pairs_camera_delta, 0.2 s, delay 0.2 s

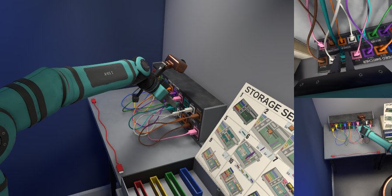R 102 18 1007, 64 51 57, -37 -46 81, 14. Camera 641, 2 -88 -48

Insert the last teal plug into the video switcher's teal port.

position x=+22 y=+4 z=+9 rotation rx=+0.0 ry=+0.0 rz=-0.1 grip=-14
